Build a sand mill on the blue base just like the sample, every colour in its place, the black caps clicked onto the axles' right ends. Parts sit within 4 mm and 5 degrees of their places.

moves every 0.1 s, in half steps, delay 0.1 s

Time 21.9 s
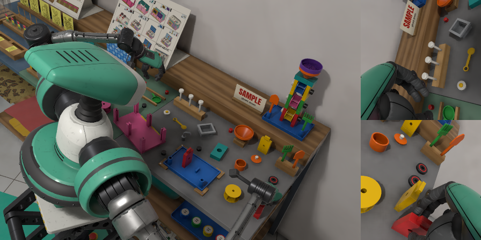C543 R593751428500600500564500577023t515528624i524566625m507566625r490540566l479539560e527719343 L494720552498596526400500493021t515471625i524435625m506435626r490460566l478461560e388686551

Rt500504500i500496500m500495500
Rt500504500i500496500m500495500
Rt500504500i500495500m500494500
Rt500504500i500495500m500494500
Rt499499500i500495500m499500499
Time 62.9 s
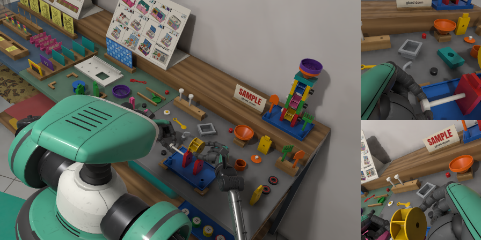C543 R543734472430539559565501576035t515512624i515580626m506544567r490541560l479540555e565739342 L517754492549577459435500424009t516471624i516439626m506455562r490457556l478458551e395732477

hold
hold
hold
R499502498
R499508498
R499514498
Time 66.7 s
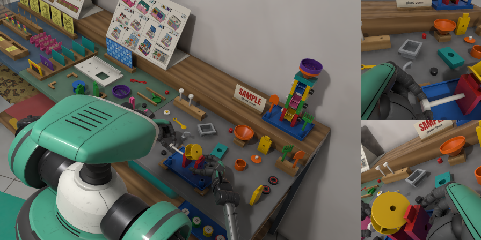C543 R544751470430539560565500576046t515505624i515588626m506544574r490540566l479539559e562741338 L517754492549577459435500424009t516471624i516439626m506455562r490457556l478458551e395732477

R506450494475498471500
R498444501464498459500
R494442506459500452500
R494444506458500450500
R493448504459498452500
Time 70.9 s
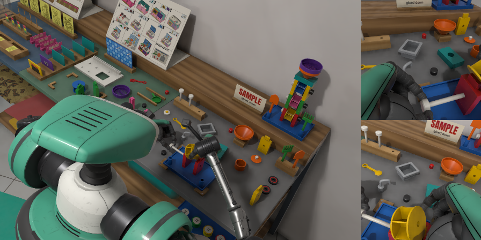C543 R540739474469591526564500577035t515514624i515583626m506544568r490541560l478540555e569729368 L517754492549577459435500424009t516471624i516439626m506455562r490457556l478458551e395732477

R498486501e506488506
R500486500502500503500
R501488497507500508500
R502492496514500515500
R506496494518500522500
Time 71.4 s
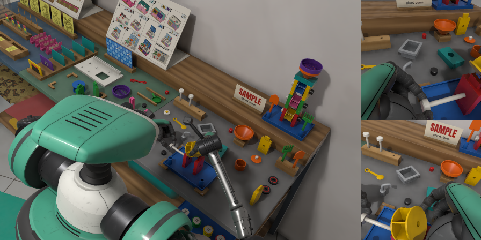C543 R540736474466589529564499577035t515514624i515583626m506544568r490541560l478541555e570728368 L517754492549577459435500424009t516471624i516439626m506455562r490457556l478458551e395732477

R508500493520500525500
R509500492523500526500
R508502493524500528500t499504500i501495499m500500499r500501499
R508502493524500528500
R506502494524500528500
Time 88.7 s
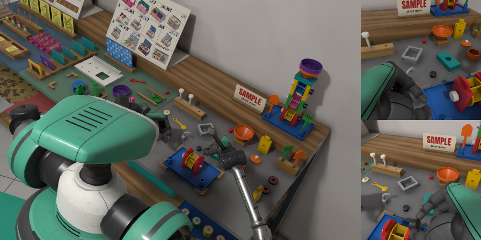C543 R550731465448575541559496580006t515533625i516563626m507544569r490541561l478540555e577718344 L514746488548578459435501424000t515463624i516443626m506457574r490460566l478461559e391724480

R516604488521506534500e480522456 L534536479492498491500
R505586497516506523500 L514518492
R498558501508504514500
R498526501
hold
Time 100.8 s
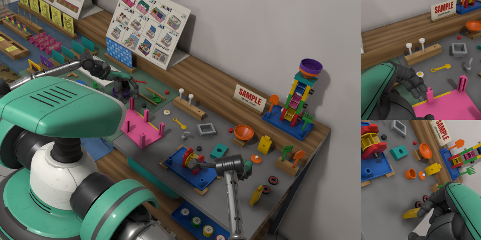C543 R564719423525597493526500597014t515526624i515568626m506543574r491540566l479539559e543685319 L472731530533588466424504436032t515476624i524428625m506430625r490460566l478461559e363710496

L425498578521512515500t500498499i500502499m500502499
L424500576521512515500t500499500i500502500m500501500
L424502576521514515500t500498500i500501500m500501500
L424506576519514516500t501494499i500503500m500503499r500499498l501499498
L426512575520514518500t500501500i500501500m500500501r500499500l501500500
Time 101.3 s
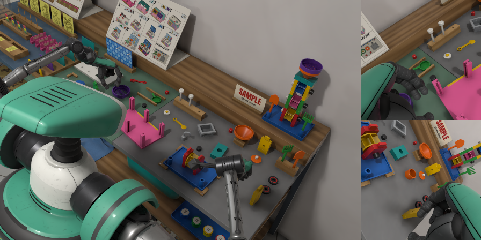C543 R564719422525597493526500597014t515526624i515568626m506543574r491540566l479539559e543685319 L452731551518596480416505446027t515474624i524431625m506432625r490460566l478461559e360706495

L428520574522512517500t500502500m500499500r500500501
L431526572522512517500
L438534561519512516500i500499500
L455536546517510513500
L474528527512506509500
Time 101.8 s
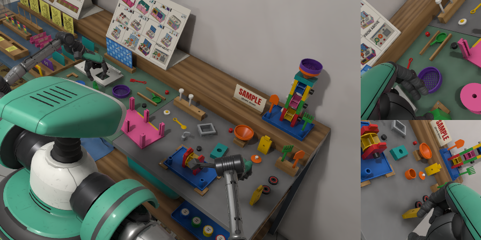C543 R564719423525597493526500597014t515526624i515568626m506543574r491540566l479539559e543685319 L434738569503600496410501456028t515474624i524432625m506432625r490460566l479461559e362707497

L488514512
hold
hold
hold
L503516498e497496499
L505534497
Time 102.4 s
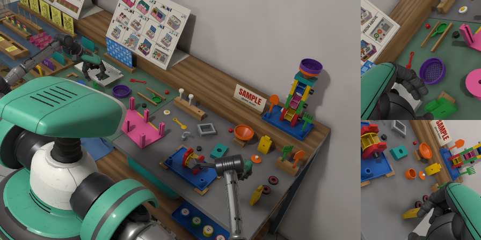C543 R564719423525597493526500597014t515526624i515568626m506543574r491540566l479539559e543685319 L431741572500600500409500458028t515474624i524432625m506432625r490460566l479461559e362708497

L505544497
L503544498
L502536499
L500526500
L500514500501500502500
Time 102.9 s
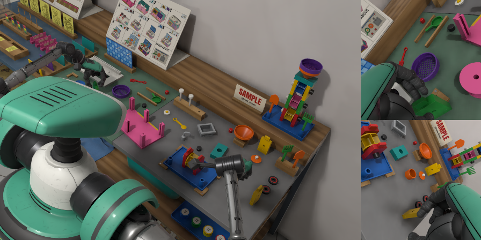C543 R564719423525597493526500597014t515526624i515568626m506543574r491540566l479539559e543685319 L432750572500600500409500458028t515474624i524432625m506432625r490460566l479461559e362709496

hold
hold
hold
Lt500496500i500504500m500504500
hold
L501498502t500496500i500504500m500504500
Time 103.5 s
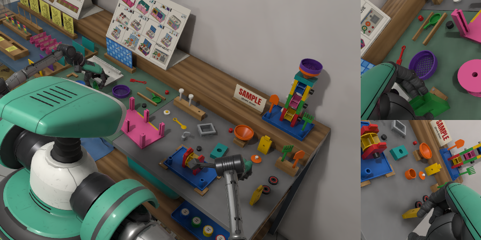C543 R564719423525597493526500597014t515526624i515568626m506543574r491540566l479539559e543685319 L432752572500600500409500458026t515474624i524433625m506433625r490460566l479461559e362710496

Lt500497500i500504500m500504500
Lt500497500i500504500m500504500
Lt500497500i500504500m500504500
Lt500497500i500505500m500504500
Lt500497500i500505500m500504500
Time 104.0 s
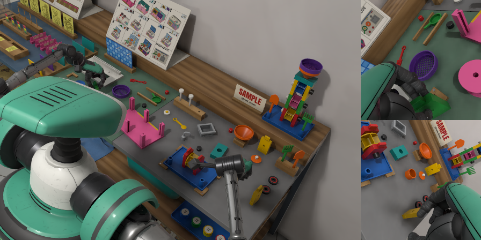C543 R564719423525597493526500597014t515526624i515568626m506543574r491540566l479539559e543685319 L433752572500600500409500458014t515468624i524439625m506439625r490460566l479461559e362710496

Lt499500500i500501500m500499500
Lt500492498i499503499m500502499r500500499l500500499
Lt502483494i499506497m500506497r500500497l500500498
Lt503479492i498509496m499510495l501500497
Lr500500497
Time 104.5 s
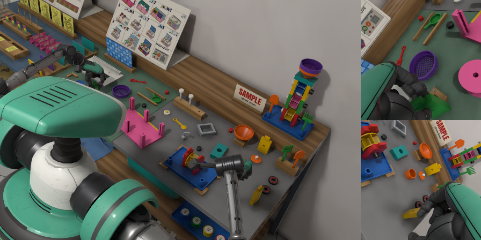C543 R564719423525597493526500597014t515526624i515568626m506543574r491540566l479539559e543685319 L433752572500600500409500458010t515466624i524442625m506441625r490460565l479461558e362710496

Li498511496m499511495r500500497l501499497
Lr500500497
Lm500510496r500500497l500500498
Lr500499497l500500498
L500488500
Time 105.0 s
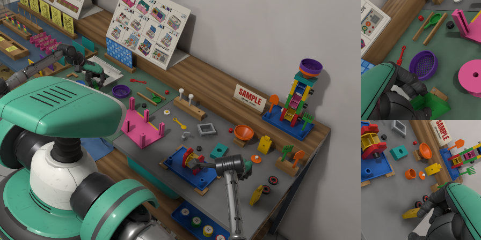C543 R564719423525597493526500597014t515526624i515568626m506543574r491540566l479539559e543685319 L433752572500600500409500458009t515465624i524442625m506441625r490460560l479460554e362710496

L499466498
L508442490500504500500r500499498l500499499
L525430476500510500500
L543428460500516500500
L560430448499520498500t502481493r499499499l500499499
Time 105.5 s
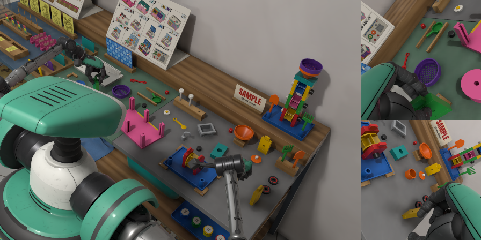C543 R564719423525597493526500597014t515526624i515568626m506543574r491540566l479539559e543685319 L435742570500600500408500460009t516465624i524442625m506441625r490459557l479459552e363708497

L569436437499522498500
L577446430498524501500
L579454426498524501500
L583460424499524498500
L583464424499522498500e545508520
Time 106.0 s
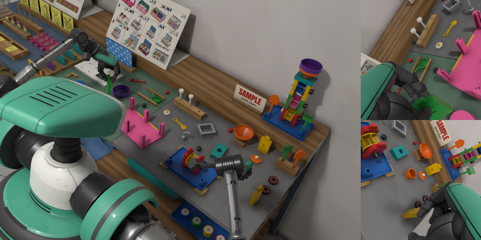C543 R564719423525597493526500597014t515526624i515568626m506543574r491540566l479539559e543685319 L452727554499600500402499479009t516465624i524442625m506442625r490458556l478458551e370709501

L583470424500522500500e552506520
L585474423500524500500e559508520
L586478422499524498500
L585482421497524499500
L583484422500522500500
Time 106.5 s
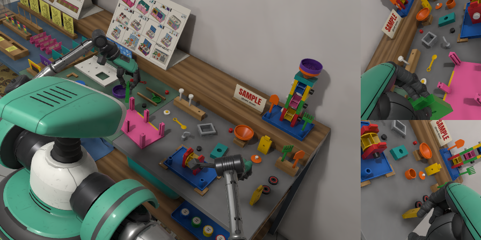C543 R564719423525597493526500597014t515526624i515568626m506543574r491540566l479539559e543685319 L474720534500600500400500499009t516465624i524442625m506442625r490458556l478458551e384712506

L585486421500522500500
L585488421500522500500
L585492421500524500500
L585494421499524498500
L585496421499522498500
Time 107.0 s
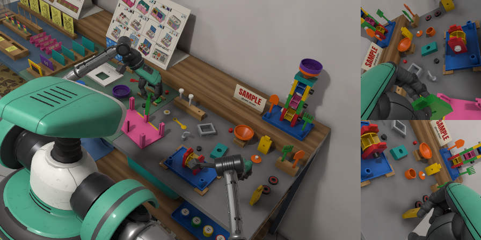C543 R564719423525597493526500597014t515526624i515568626m506543574r491540566l479539559e543685319 L495717514499600500402499520009t516465624i524442625m506442625r490458556l478458551e404713508

L585498421499522498500
L585502421502524499500
L585504421502524499500e579488480
L585508421502524499500
L583512422499524498500
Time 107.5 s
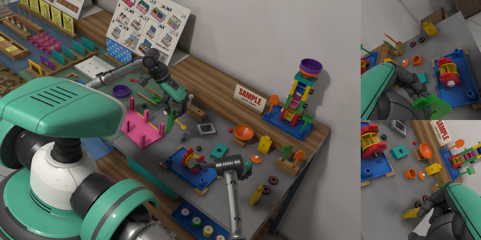C543 R564719423525597493526500597014t515526624i515568626m506543574r491540566l479539559e543685319 L518717493500600500408499540009t516465624i524442625m506442625r490458556l478458551e426712505

L582516423499524498500
L581520425499524498500
L572522433502524499500
L557524447502520499500
L536518467501514497500
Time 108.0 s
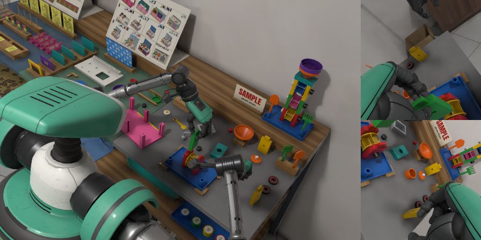C543 R564719423525597493526500597014t515526624i515568626m506543574r491540566l479539559e543685319 L538721474499600500419499559009t516465624i524442625m506442625r490458556l478458551e446709494

L515510486
L501502497499502498500
hold
hold
hold
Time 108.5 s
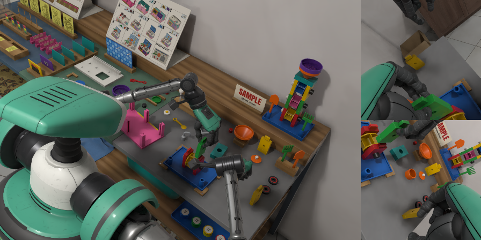C543 R564719423525597493526500597014t515526624i515568626m506543574r491540566l479539559e543685319 L543724469500600500423500564009t516465624i524442625m506442625r490458556l478458551e451709491

L500500500
L501502502497500495500
L499506503494498490500
L498508501495498491500
L497510499
L500510500
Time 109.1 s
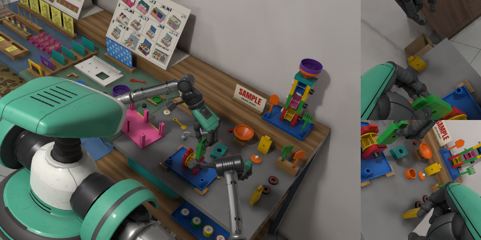C543 R564719423525597493526500597014t515526624i515568626m506543574r491540566l479539559e543685319 L543725470505600497423506563009t516465624i524442625m506442625r490458556l478458551e448712492

L500510500
L500510500
L500510500
L500510500
L500508500
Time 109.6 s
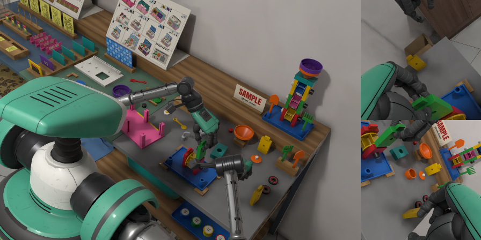C543 R564719423525597493526500597014t515526624i515568626m506543574r491540566l479539559e543685319 L543728470505600497423506563009t516465624i524442625m506442625r490458556l478458551e448713492

L500508500
L500508500
L498506501
Lt501482494m499511495r500499499
hold
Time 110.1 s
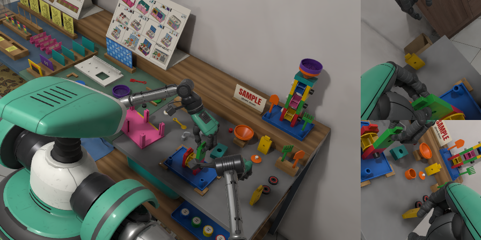C543 R564719423525597493526500597014t515526624i515568626m506543574r491540566l479539559e543685319 L543730470505600497423506563009t516465624i524442625m506442625r490458556l478458551e448714492

hold
Lt501490497i499505499m500505498
Lt500499500i500499500m500499500
Lt500501500i500499500m500499500
Lt500501500i500498500m500498500
Lt500502500i500498500m500498500
Lt500502500i500497500m500497500
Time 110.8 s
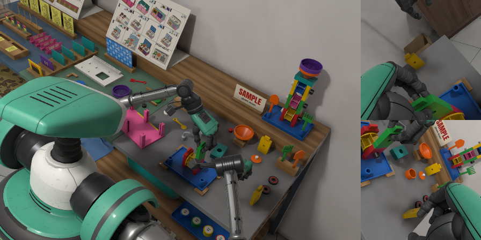C543 R564719423525597493526500597014t515526624i515568626m506543574r491540566l479539559e543685319 L543730470505600497423506563014t515468624i524440625m506439625r490457556l478458551e447714492

Lt500502500
Li500497500m500497500r500500503l500501504
Lt500501500r500501504l500501503
Lt500501500r500502507l501502506
Ll501501504
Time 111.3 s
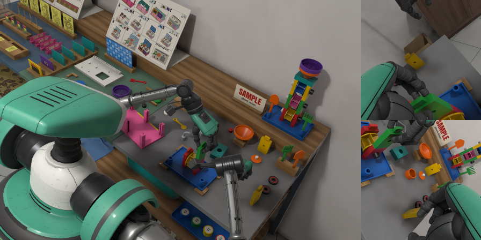C543 R564719423525597493526500597014t515526624i515568626m506543574r491540566l479539559e543685319 L543730470505600497423506563019t515470624i524436625m506436625r490458559l478460554e447714492

Lr500499503l500500503
Lr500500502l500500502
hold
L499486498
L499464498r500501501l501500501
L498446501
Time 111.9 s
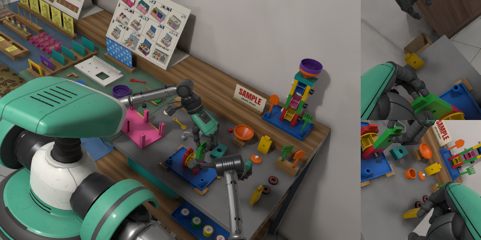C543 R564719423525597493526500597014t515526624i515568626m506543574r491540566l479539559e543685319 L543728470505600497423506563020t515471624i524436625m506436625r490459565l478461559e448713492

L495442503e506464506
L477448516498498501500r500500501
L447460539498496501500
L423474558498494501500
L410484568501494502500
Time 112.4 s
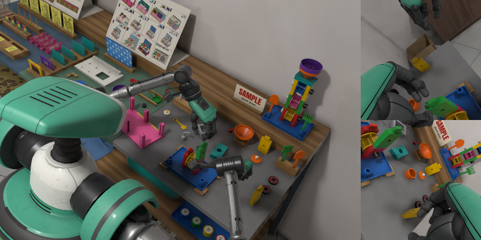C543 R564719422525597493526500597014t515526624i515568626m506543574r491540566l479539559e543684319 L538717473505600497422506562020t515471624i524436625m506436625r490460566l479461560e446708495

L407490570501494502500
L405496571499494503500
L405502571499494503500
L405504571499494503500
L405506571499496503500e415508521
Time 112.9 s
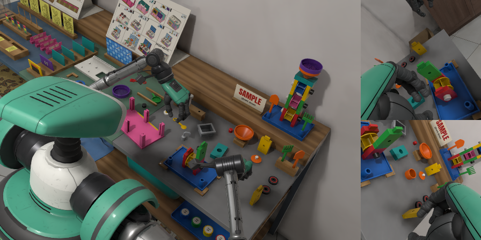C543 R564719422525597493526500597014t515526624i515568626m506543574r491540566l479539559e543684319 L515715491505600498418505558020t515471624i524436625m506436625r490460566l479461560e426713504

L405508571499496503500e413504515
L405512571499494503500
L405512571499494503500
L404516570501494502500
L404514570501496502500
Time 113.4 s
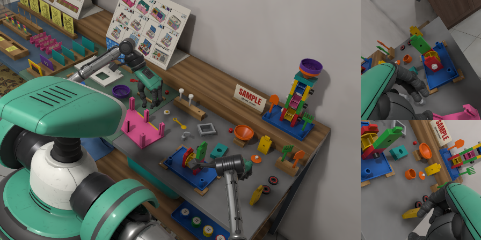C543 R564719423525597493526500597014t515526624i515568626m506543574r491540566l479539559e543684319 L491717509504600498416504553020t515471624i524436625m506436625r490460566l479461560e404715507

L407516570499496503500
L407518570499494503500
L407520570501494502500
L406520569501494502500
L406522569499494503500
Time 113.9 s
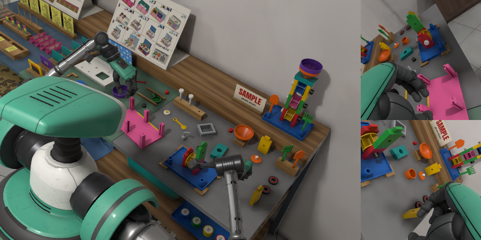C543 R564719423525597493526500597014t515526624i515568626m506543574r491540566l479539559e543684319 L466721527503600498413503549020t515471624i524436625m506436625r490460566l479461560e385715505

L408522567499494503500
L409526569502496503500e458482488
L410528568502496503500
L409530566501494502500
L409532566501494502500
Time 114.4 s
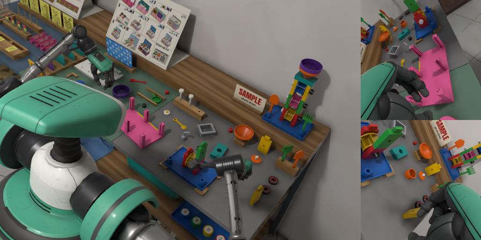C543 R564719423525597493526500597014t515526624i515568626m506543574r491540566l479539559e543684319 L443728545501600499411502545020t515471624i524436625m506436625r490460566l479461560e373711502

L411536565501494502500
L414542563500494504500
L424542555500494504500
L441540542
L464528526501498502500
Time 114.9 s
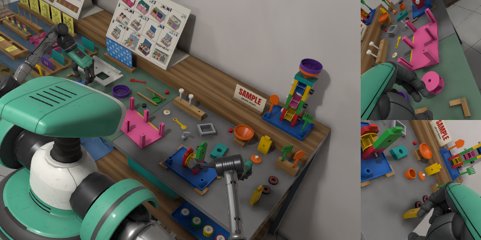C543 R564719423525597493526500597014t515526624i515568626m506543574r491540566l479539559e543684319 L421737562500600499408501540020t515471624i524436625m506436625r490460566l479461560e371710501

L486514511501498502500
hold
hold
hold
hold
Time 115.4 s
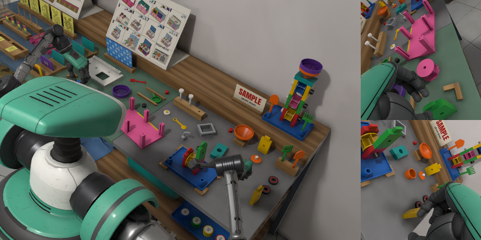C543 R564719422525597493526500597014t515526624i515568626m506543574r491540566l479539559e543684319 L416741565500600499408500539020t515471624i524436625m506436625r490460566l479461560e372710502

L500516500502500499500t500504500i500496500m500496500
L501534497
L501542497
L502540499
L500532500
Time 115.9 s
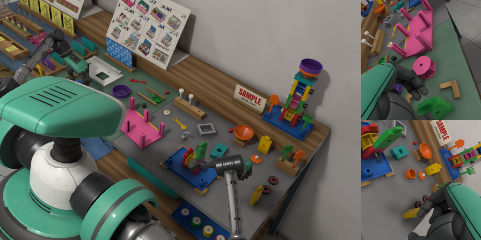C543 R564719423525597493526500597014t515526624i515568626m506543574r491540566l479539559e543684319 L416748565500600500408500539028t515474624i524432625m506432625r490460566l479461560e371712500

L500524500
L500512500
hold
hold
hold
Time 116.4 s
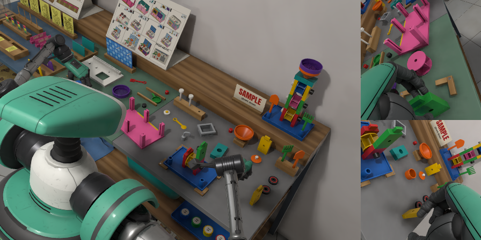C543 R564719423525597493526500597014t515526624i515568626m506543574r491540566l479539559e543684319 L416752565500600500408500539028t515475624i524432625m506432625r490460566l479461560e371713500

hold
Lt500497500i500503500m500503500
Lt500495500i500505500m500505500
Lt500495500i500505500m500505500
Lt500496500i500505500m500505500
Lt500496500i500505500m500505500
Lt500496500i500505500m500505500
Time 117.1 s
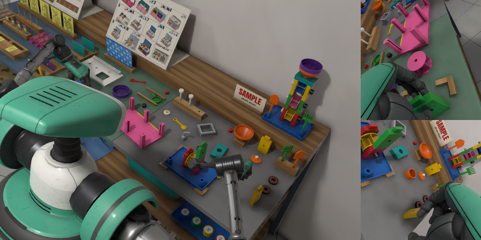C543 R564719423525597493526500597014t515526624i515568626m506543574r491540566l479539559e543684319 L416752565500600500408500539017t515469624i524438625m506437625r490460566l479461560e371713500

Lt500496500i500505500m500505500
Lt500499500i500501500m500501500
Lt501491497i499504498m500503498r500500498l500500499
Lt502482494i498507497m499507496r500500497l500500497
Lt502479492i498510496m499509495r500500497
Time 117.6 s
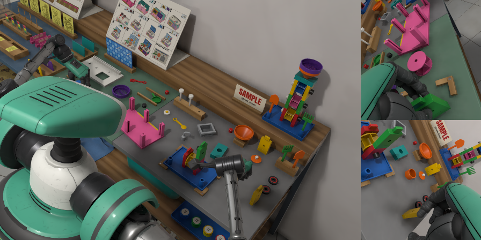C543 R564719423525597493526500597014t515526624i515568626m506543574r491540566l479539559e543684319 L416752565500600500408500539010t515466624i524441625m506441625r490460565l479461559e371713500

Lr500500497l501500497
Lt502480493i498511496m500510496r500500497
Lr500500497l501499498
Lr500500497l500500498
L500496500
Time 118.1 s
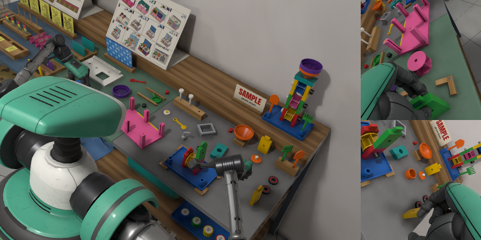C543 R564719423525597493526500597014t515526624i515568626m506543574r491540566l479539559e543684319 L416752565500600500408500539009t515465624i523442625m506442625r490460560l479460555e371713500

L500476500r500499497l500500498
L503456498
L520440486500502500500e492480502
L538436470500504500500m499510495r500499499l500499499e491484501
L558436456500506500500e493490500
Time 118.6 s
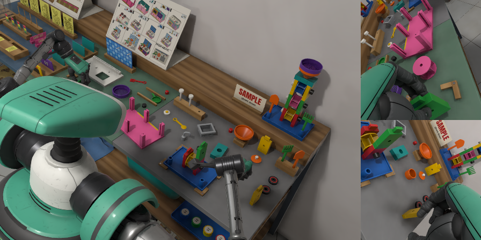C543 R564719423525597493526500597014t515526624i515568626m506543574r491540566l479539559e543685319 L418745564500600500408500539009t515465624i523442625m507442625r490459557l479460553e371711501

L571438448500506500500
L579446441500506500500r499499499l500499499
L584452438500506500500
L586458437499506498500
L586460437499506498500
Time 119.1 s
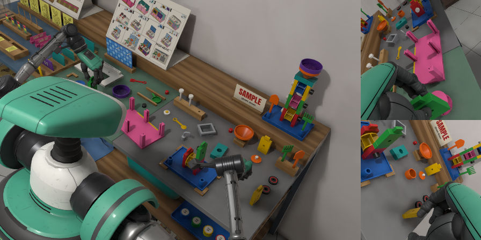C543 R564719423525597493526500597014t515526624i515568626m506543574r491540566l479539559e543685319 L435730550499600501410499544009t515465624i523442625m506442625r490458556l478458551e371710501

L586464434499506498500
L588468433500506500500
L589472435500506500500
L589474435499506498500
L588478433499506498500e555504514
